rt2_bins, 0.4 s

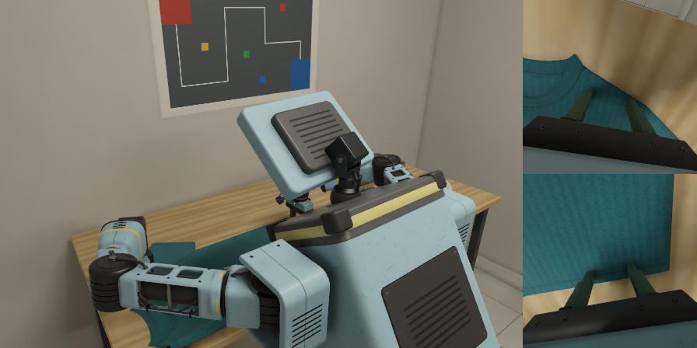R 585 -250 17, 0 0 -100, 100 0 0, 59. L 591 375 15, 0 0 -100, 100 0 0, 60. Base. Camera -395 596 779, 76 -52 -39, -57 -82 -2

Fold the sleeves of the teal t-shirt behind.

0 128 129 123 128 128 128 117 128 128 124 128 128 128 115 128 128 128
